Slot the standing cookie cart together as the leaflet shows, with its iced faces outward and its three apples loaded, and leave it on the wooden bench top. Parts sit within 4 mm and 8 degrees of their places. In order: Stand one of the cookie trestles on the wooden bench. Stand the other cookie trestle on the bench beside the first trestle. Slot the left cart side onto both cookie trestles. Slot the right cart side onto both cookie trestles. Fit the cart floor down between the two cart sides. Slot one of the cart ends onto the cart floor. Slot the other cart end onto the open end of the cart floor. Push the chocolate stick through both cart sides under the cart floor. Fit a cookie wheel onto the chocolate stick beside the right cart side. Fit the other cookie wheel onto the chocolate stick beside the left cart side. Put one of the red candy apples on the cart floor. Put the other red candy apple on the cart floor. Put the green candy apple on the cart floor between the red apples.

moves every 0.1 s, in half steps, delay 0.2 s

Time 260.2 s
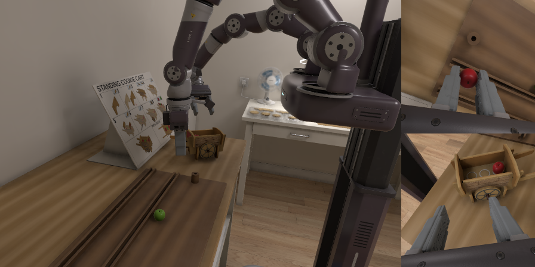C520 R508581522529565429407501463060e535494542 L493588441509600497505496400026e516465437

L550484598499490502500
L546488600499488504500
L544492600501488506500
L540496602503486507500
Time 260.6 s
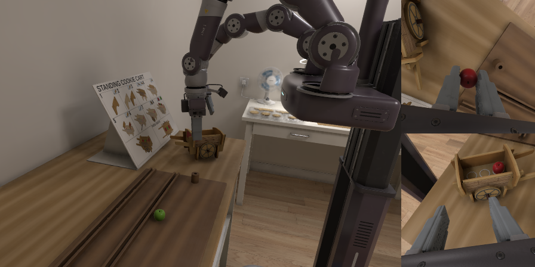C520 R508581522529565429407501463060e535494542 L504584462508600495513494401026e525462452

L539502604505482506500
L535506602507478507500
L529506587508478506500
L523506568506480505500
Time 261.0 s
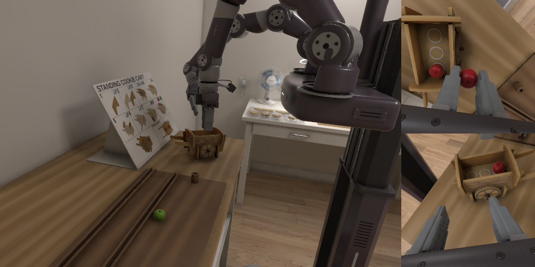C520 R508581522529565429407500463060e535494542 L512584483503600496525496403026e533464465

L515504538505488504500
hold
hold
hold
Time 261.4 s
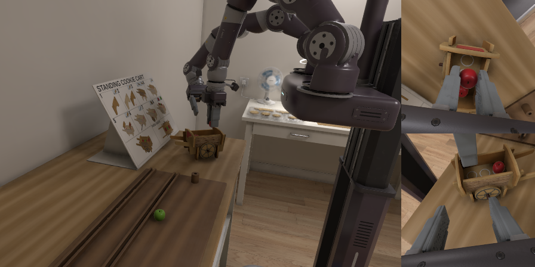C520 R508581522529565429407500463060e535494542 L516585496500600499536500407026e537465470

hold
hold
hold
L501498496
hold
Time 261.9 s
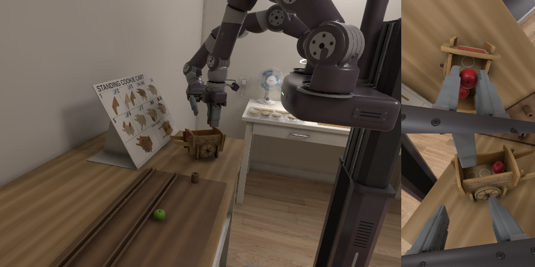C520 R508581522529565429407500463060e535494542 L516585496500600500536500407026e537465470

hold
hold
L501512498
L501524498
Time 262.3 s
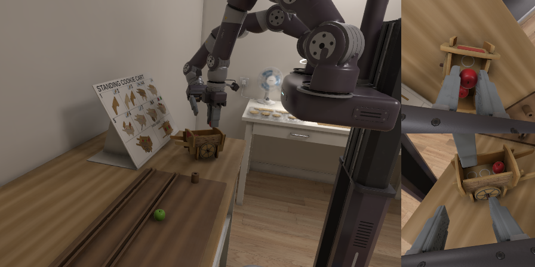C520 R508581522529565429407500463060e535494542 L516585495500600500536500407026e537465469

L501528498
L501528498
L502530497
L501528498
